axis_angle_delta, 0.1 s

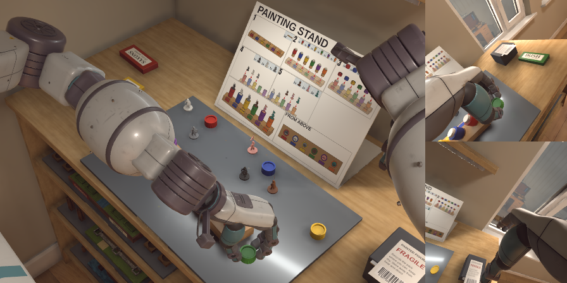R 705 -207 400, 12 1 -99, 99 -10 12, 119, tips 21 -14 152, 30 130 154, 6 130 155. L 511 -42 93, -1 -1 -100, -95 33 0, 24, tips 22 -36 153, 34 -80 154, 9 -81 155. Camera 55 -473 997, 46 55 -70, 76 -65 0

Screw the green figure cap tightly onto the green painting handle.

right position: 0.0 0.0 0.0; thumb: 0.0 0.0 0.0; index: 0.0 0.0 0.0
left position: 1.0 4.3 2.2; rotation: 0.04 0.00 1.00 17.0; gripper: 0.9; thumb: 0.1 -1.5 -0.4; index: -0.1 0.7 -0.2; middle: 0.0 0.9 -0.3
